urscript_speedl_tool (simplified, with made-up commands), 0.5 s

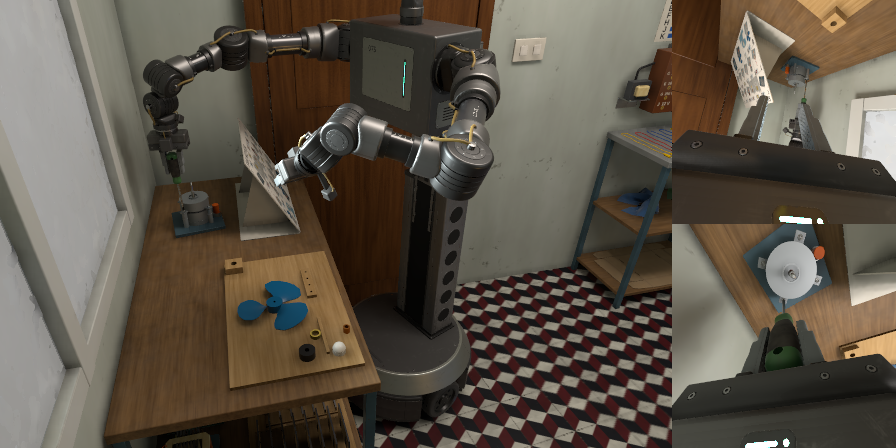R -504 618 1359, 0 100 1, 100 0 7, 33. L -125 516 1069, -45 62 64, -82 0 -57, 40. Base. Camera 842, -1 52 86, 100 2 0

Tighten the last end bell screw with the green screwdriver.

right: speedl(in_tool([0.002, -0.005, 0.000, 0.01, 0.00, 2.24]), a=5)
right: rq_move(209)
left: speedl(in_tool([0.000, 0.000, 0.000, 0.00, 0.00, 0.00]), a=5)
left: rq_move(161)
set_base([0.000, 0.000, 0.000])
